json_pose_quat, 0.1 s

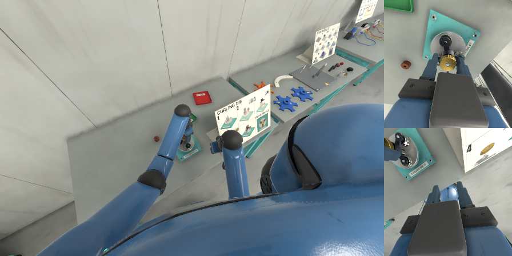R 340 -270 159, 29 -6 -96, -20 -98 0, 44. L 500 -152 107, 0 0 -100, -95 -32 0, 48. Base. Camera 96 -28 820, 52 -22 -83, -39 -92 0
{"right": {"position": [0.340, -0.270, 0.159], "rotation": [0.016, 0.984, -0.097, 0.149], "gripper": 0.044}, "left": {"position": [0.500, -0.152, 0.107], "rotation": [0.001, 0.812, -0.583, -0.001], "gripper": 0.048}, "base": [0.000, 0.000, 0.000]}

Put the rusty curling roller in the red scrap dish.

{"left": {"position": [0.500, -0.152, 0.108], "rotation": [0.002, 0.931, -0.365, -0.001]}}
